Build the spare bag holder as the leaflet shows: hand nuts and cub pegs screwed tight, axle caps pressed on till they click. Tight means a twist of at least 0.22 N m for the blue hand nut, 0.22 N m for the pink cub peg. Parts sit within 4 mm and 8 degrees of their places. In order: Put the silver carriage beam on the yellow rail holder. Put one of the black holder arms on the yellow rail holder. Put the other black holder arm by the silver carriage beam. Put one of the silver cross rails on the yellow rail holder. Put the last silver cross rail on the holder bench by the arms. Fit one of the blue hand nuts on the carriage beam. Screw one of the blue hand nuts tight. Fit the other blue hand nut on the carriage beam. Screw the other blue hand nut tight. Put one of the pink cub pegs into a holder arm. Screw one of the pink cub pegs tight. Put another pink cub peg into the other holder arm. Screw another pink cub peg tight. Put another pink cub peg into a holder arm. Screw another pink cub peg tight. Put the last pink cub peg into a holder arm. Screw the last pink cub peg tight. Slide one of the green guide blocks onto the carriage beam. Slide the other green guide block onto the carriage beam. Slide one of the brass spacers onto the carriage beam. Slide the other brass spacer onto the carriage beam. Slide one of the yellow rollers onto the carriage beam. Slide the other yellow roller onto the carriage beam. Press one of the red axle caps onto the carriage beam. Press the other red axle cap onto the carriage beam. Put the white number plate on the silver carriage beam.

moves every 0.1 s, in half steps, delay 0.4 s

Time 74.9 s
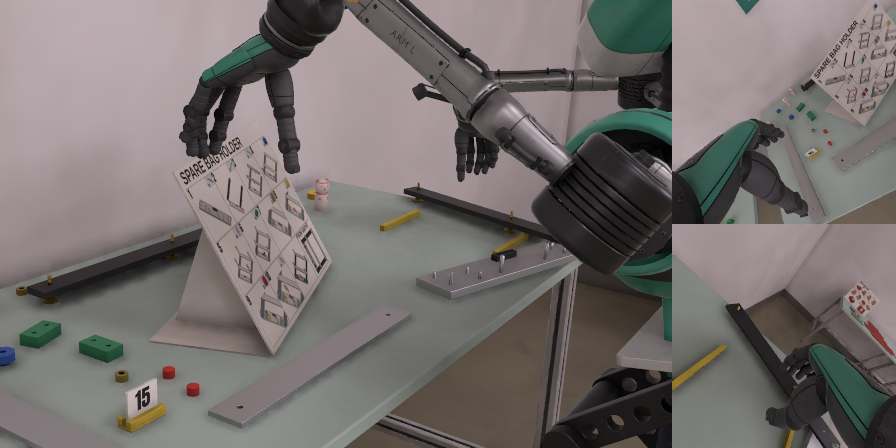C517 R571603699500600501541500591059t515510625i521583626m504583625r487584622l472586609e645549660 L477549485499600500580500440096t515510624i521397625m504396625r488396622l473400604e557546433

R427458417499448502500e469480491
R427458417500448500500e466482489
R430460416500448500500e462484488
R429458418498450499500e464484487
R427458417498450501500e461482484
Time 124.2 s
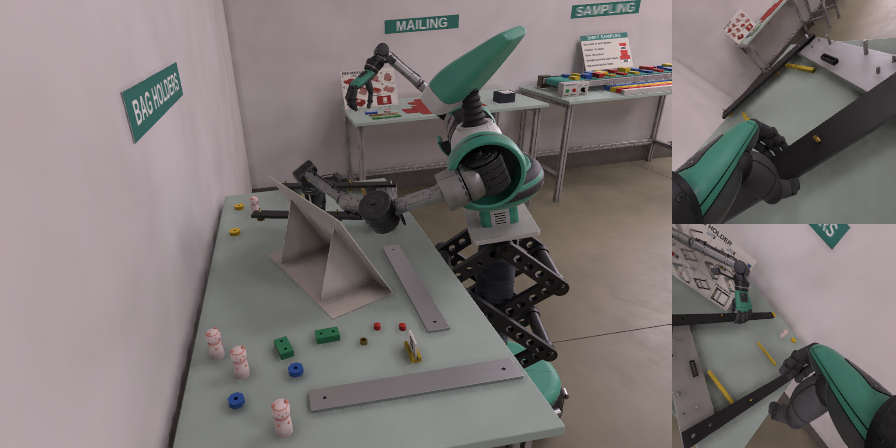C525 R519589710499600499412499453044t515517624i521577626m504576625r488577621l472579609e601594711 L476663627501600503484503401040t515483625i521428626m504428626r488427621l472433609e520627538

R501498499 L501496499
hold
R501498496
L503496500
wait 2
L501498501499500499500
L503498503499500496500
L503500503
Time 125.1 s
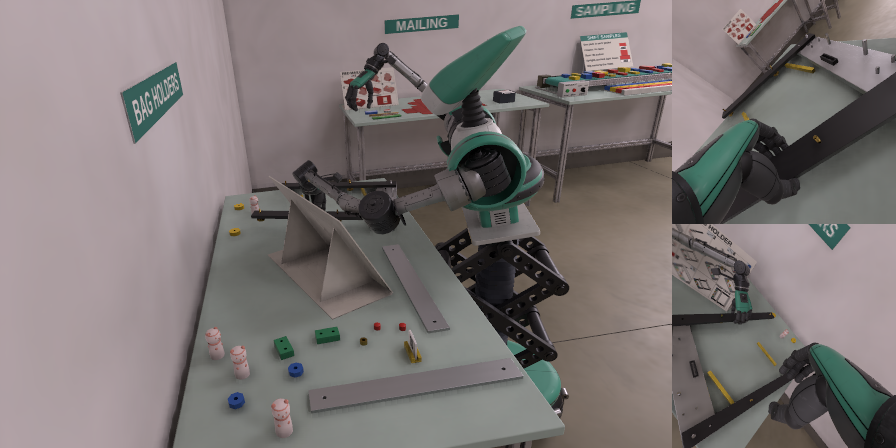C525 R519588709499600499412499453044t515517624i521577626m504576625r488577621l472579609e601594711 L476663627501600503484503401040t515483625i521428626m504428626r488427621l472433609e520627537

L501500501
L501502501499500499500
L500502500
L500502500
L501502499
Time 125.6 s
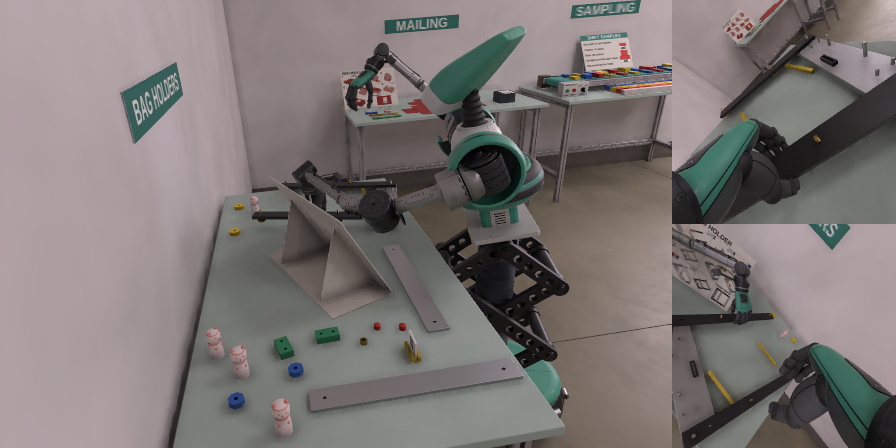C525 R519588709499600499412499453044t515517624i521577626m504576625r488577621l472579609e601594711 L477664627503600503484503401040t515483625i521428626m504428626r488427621l472433609e521627539

L503504500
L501504499
L500504500
L500502500
L503500500t502483497r499501500
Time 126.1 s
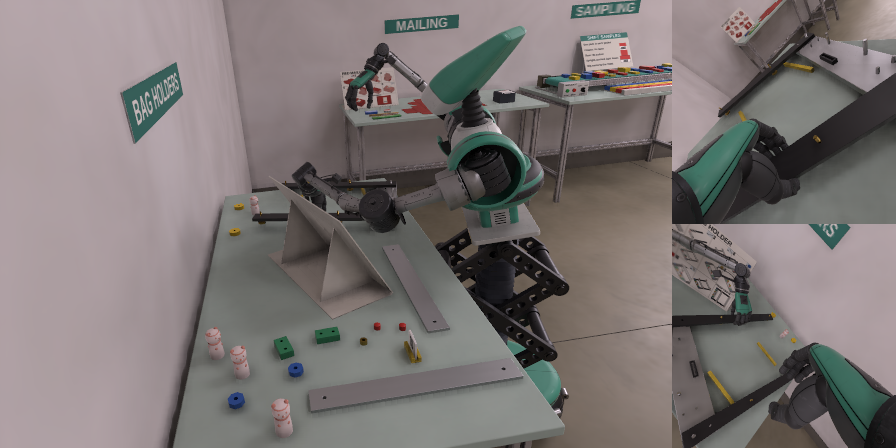C525 R519588709499600499412499453044t515517624i521577626m504576625r488577621l472579609e601594711 L477665627504600502484503401040t515483625i521428626m504428626r488427621l472433609e521627539

hold
L501496499
hold
hold
L501504501
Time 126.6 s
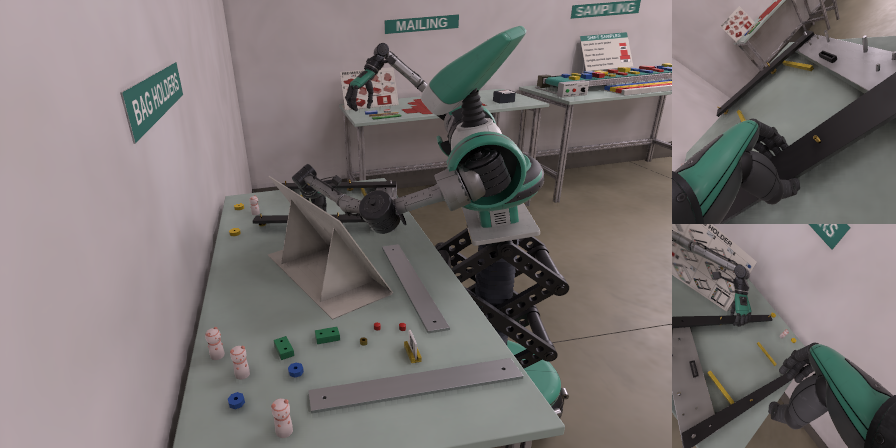C525 R519588709499600499412499453044t515517624i521577626m504576625r488577621l472579609e601594711 L477667627504600502484503401040t515483625i521428626m504428626r487427622l472433609e521628539

L501512501
L501518499
L501514499
L501510499
L501510499
Lt501482497m500505499r500502500
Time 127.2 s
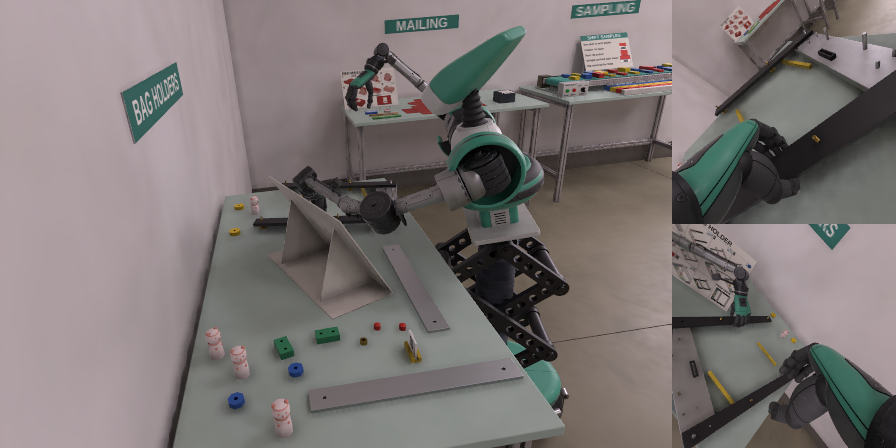C525 R519588709499600499412499453044t515517624i521577626m504576625r488577621l472579609e601594711 L477669627504600502484503401040t515483625i521428626m504428626r487427622l472433609e521628540

hold
hold
R503498500
hold
Rt500497501i500504501m500496498r500499500
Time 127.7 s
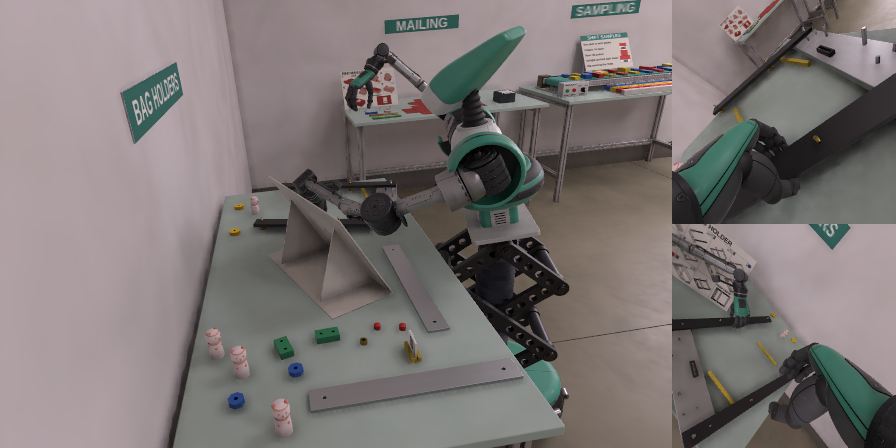C525 R519589709499600499412499453044t515517624i521577626m504576625r488577621l472579609e601594711 L477671627504600502484503401040t515483625i521428626m504428626r487427622l472433609e522629540

Rt500488502i498514501m500481488r500487496l501494499
Rt500478500i496522499m501473472r501468476l503477491
Rt500476498i495523497m502474459r502466456l506462472
Rt501482497m502487465r502481454l505470457
Rm501496483r501495471l502486463
Rm500499494r500500489l500498483
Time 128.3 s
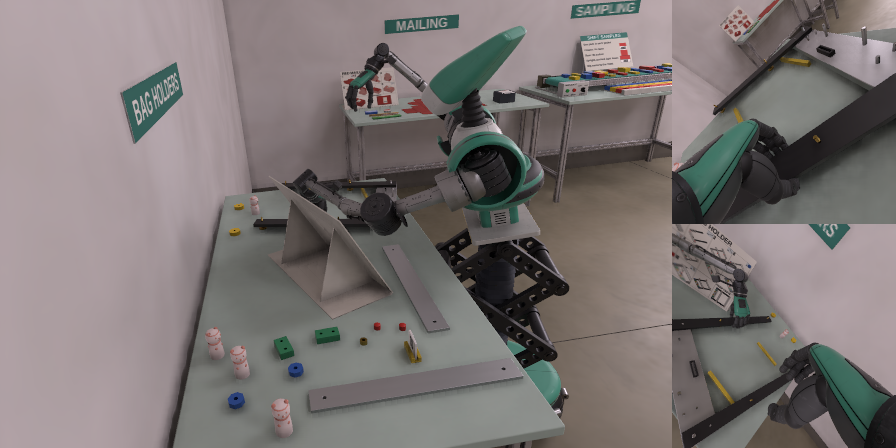C525 R519588709499600499412499453048t514513625i520583627m504569621r488573620l473577609e602594711 L477671627504600502484503401040t515483625i521428626m504428626r487427622l472433609e522629540

Rt500499500m500500497r500500497l501500496
Rm500500497l501500498
hold
Rt500503501i500493502r500500499l500501497 L500502500t501487498i500508498m500504499
Rt500508502i500487502 L500502500501500501500t500495500i500503500m500501500r500501500
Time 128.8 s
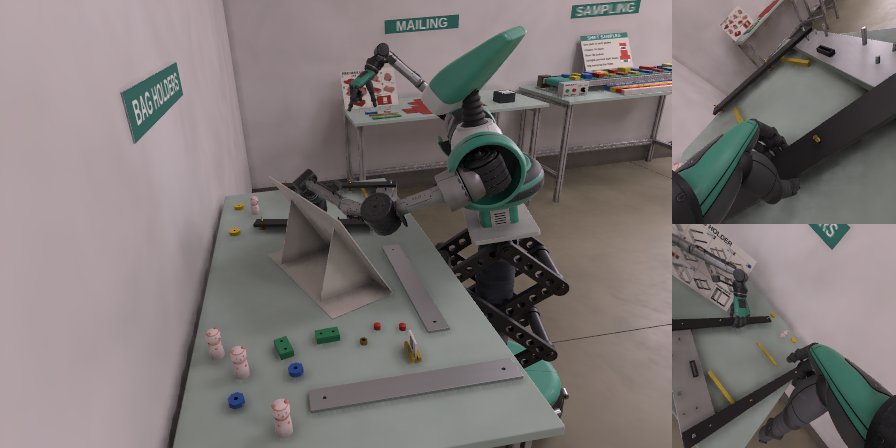C525 R519588709499600499412499453071t515488623i515605624m506543578r490540567l478538563e602594711 L477671627504600502484503401040t515483625i521428626m504428626r487427622l472433609e522629540

R500498500t500511501i500485498 L501502499501500504500t500501500i500499500m500499500r500499500l500499500
Rt500512501i500489495 Lt500501500i500498500m500498500r500498500l500498500
R500498497t500509498i500495495 L500498500501500501500t500502500i500498500m500498500r500498500l500497500
R496498484t500509493i500496494 L501484501t500502500i500498500m500498500r500497500l500497500
R492500469t500508496i500496498 L501466501t500505500i500494500m500494500r500494500l500493500
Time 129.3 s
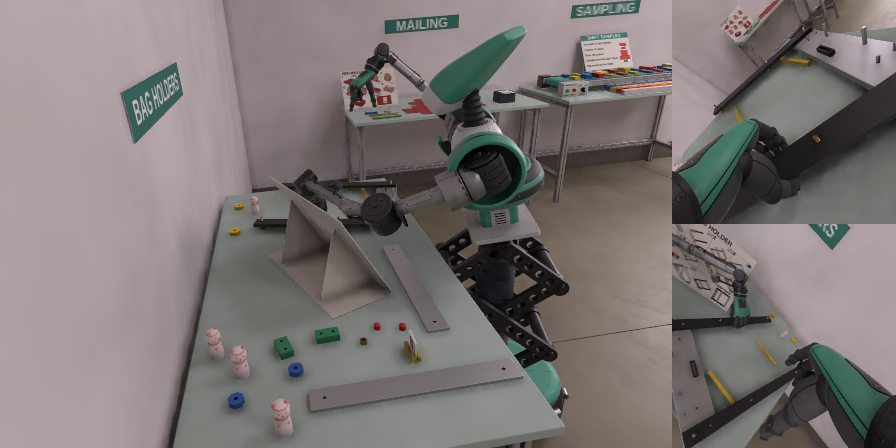C525 R519588709499600499412499453057t515495625i515592625m506543575r490540566l479539560e601594711 L477671627502600503484503401042t515484625i521427626m504427626r487427622l472433609e522630539

R486500446t500513502i501486495m500500497r500501498l500500498 L501444501t500506500i500491500m500491500r500491500l500486500
R483500426t500497502i500500498m500500499r500501500l501500500 L500424500t500504500r501493500
R479498408500498500500t500499494r500500501 L500404500t500501500e483456500
R475498398t500505496i500500501m500501500r500499500l501500500 L501392499l500497500e482448501
R473498394t499499496i499503500m500500501r500500501l500500501 L501386499l500498500e484444507
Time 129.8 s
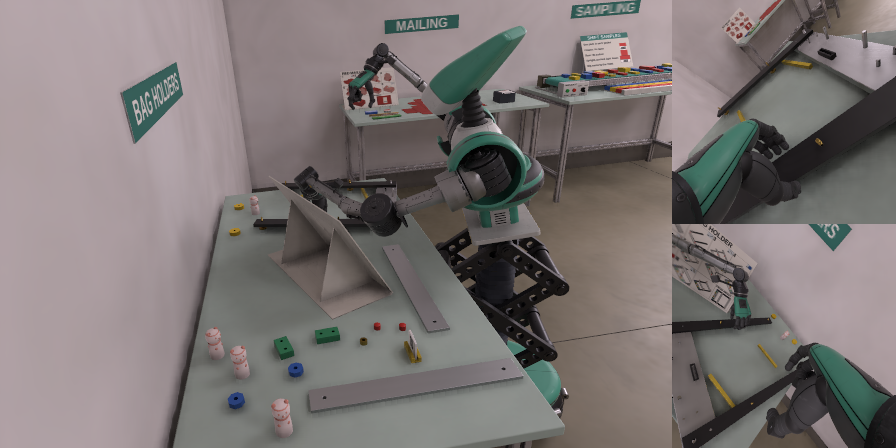C525 R518588705500600499412499453039t515509620i515583618m506543574r490540566l479539560e601594711 L477667627502600503484504401051t515488625i521422626m504422626r487422622l473426609e521629538

R473500394t500498497m500500501 L501386499e487442513
R475500392t500496497 L501384499l500499500e489440514
R473500391497498500500i500501500e456480490 L501386493e491440511
R473498391l500500499 L504388482
R473496391 L506392466
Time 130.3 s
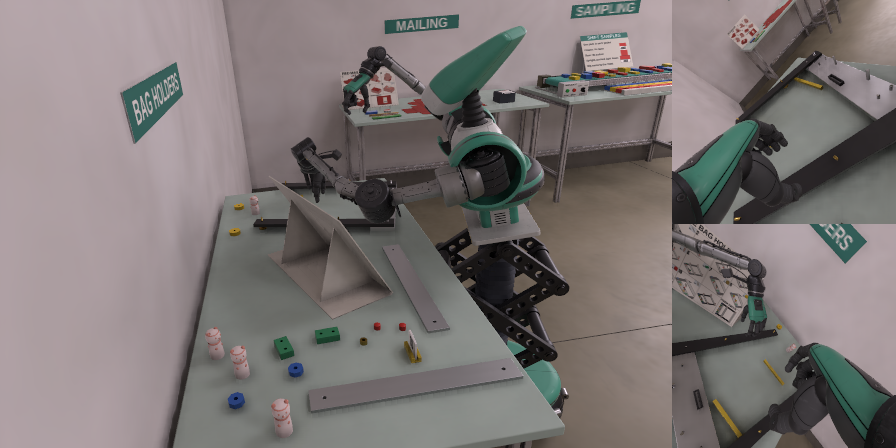C525 R512588681500600500412500452036t515512618i515582617m506544574r490540566l479539560e596593711 L477641627501600503483503401059t515490625i521416626m504416626r488416622l473415609e518619538

R473500391 L513404445
R473500391501498501500 L514418426
R473500391e436472470 L517438410e495476424
R473500391e436470464 L519456400e499484411
R475504392e438472460 L521474391e503502409
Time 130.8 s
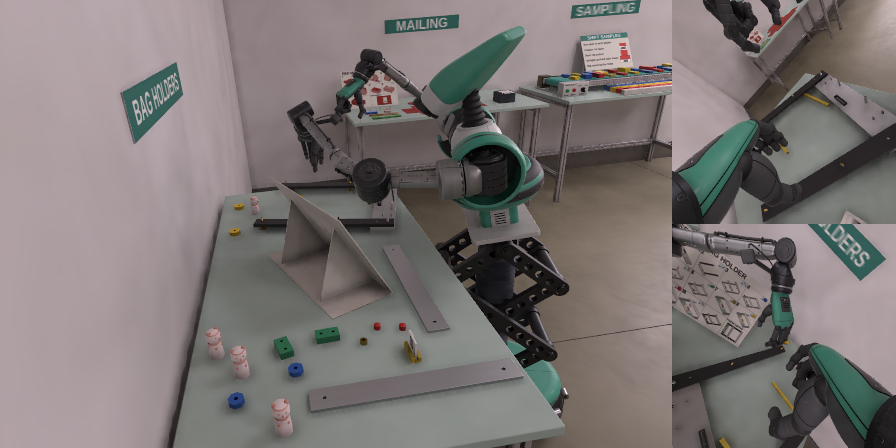C525 R505588650500600499412500452039t515510616i515584616m506543574r490540566l479539559e581587707 L479611620501600503483503402059t515490625i521416626m504416626r488416622l472414609e515603538

R475514395e438478457 L523486387e509520412
R476528400e444486457 L523496387e516524411
R476542405499498501500e448492459 L523500387499502499500
R479562417 L523502387
R483580432 L524502388496500499500
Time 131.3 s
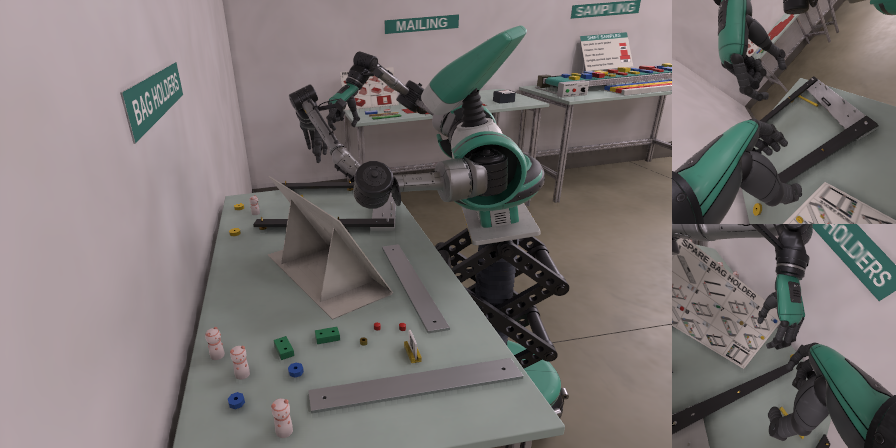C525 R499589626500600500413500451039t515510616i515584616m506543574r490540566l479539559e567581699 L483601598500600503483503402059t515490625i521416626m504416626r488416622l472414609e515601521

R489594452 L523502390492500500500e536502419
R493602467 L523502390489500500500e541490419
R496608484 L521500388489500500500e548480418
R499604493 L524500388489500500500e555476420
R501584499 L524502388487500501500e555484431
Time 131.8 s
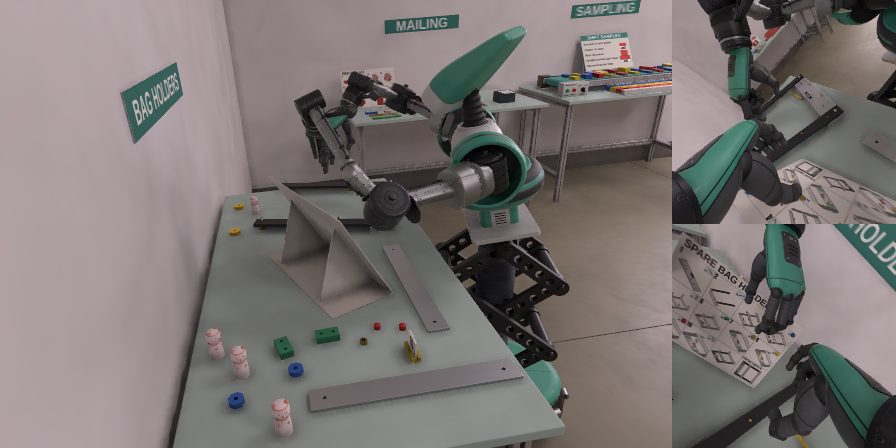C525 R494604604500600500413500450039t515510616i515584616m506543574r490540566l479539559e554580690 L489601569499600501482501402059t515490625i521416626m504416626r488416622l472414609e521606499

R501556499 L523500390486500500500e557480438
R500526500 L521500391486500500500e555480445
L524502391486500500500e554488452
L523500393486502503500e552494459
R500498500 L523498393486502503500e555492462
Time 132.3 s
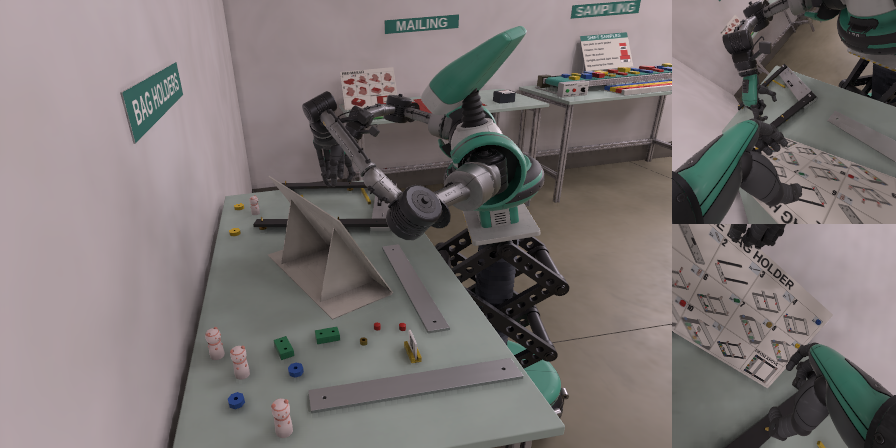C525 R493629601500600499413499450039t515510616i515584616m506543574r490540566l479539559e552590690 L495601538497599490483489402059t515490625i521416626m504416626r488416622l472414609e537601476

L524500391484500501500e561480462
Re499500499 L523500395486500500500e568468463
L517498418490500501500e558470470
Re500496500 L510500445e540480483
L506500475497500500500e518488496
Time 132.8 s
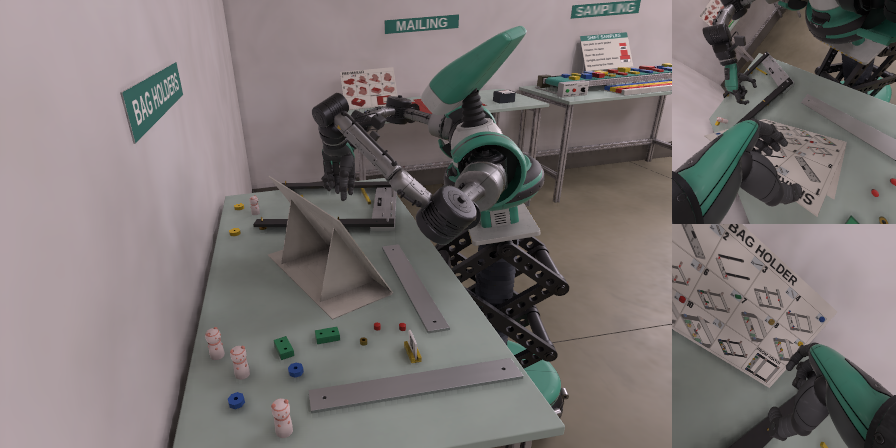C525 R493631601500600499413499450039t515510616i515584616m506543574r490540566l479539559e552591690 L500601510495597478482477404059t515490625i521416626m504416626r488416622l472414609e552598465

hold
L500498500
hold
hold
hold
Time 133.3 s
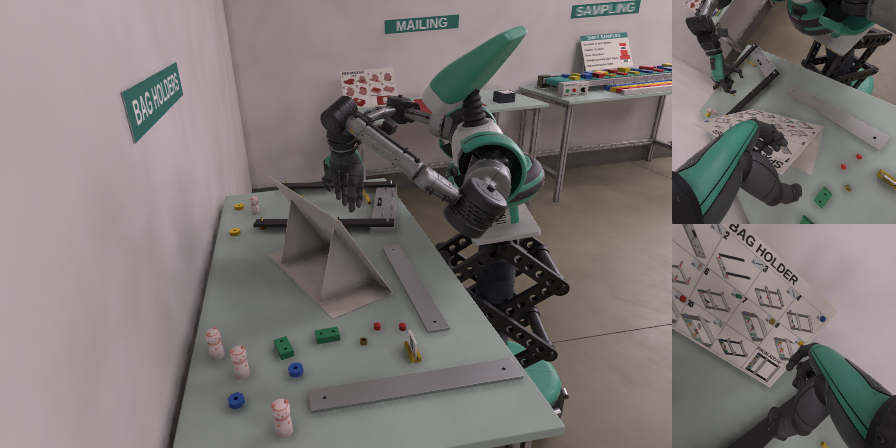C525 R494631601500600499413500450039t515510616i515584616m506543574r490540566l479539559e552590690 L503601497494596473482472406059t515490625i521416626m504416626r488416622l472414609e561593461

B496498503
B486493515
R504498501 B473486531
B461479545
B453474553
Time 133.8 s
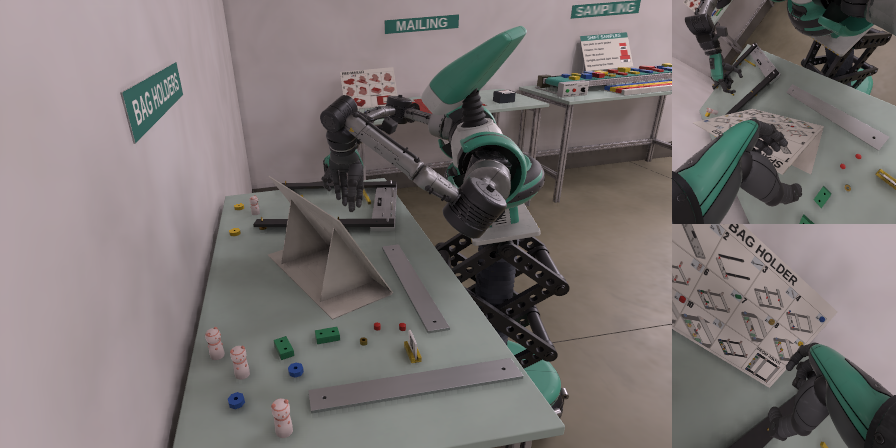C525 R493631601500600499413499450039t515510616i515584616m506543574r490540566l479539559e552590690 L503601497495596473482472406059t515490625i521416626m504416626r488416622l472414609e561593461

B450472557
B452474555
B460478547
B472485533
B486493516
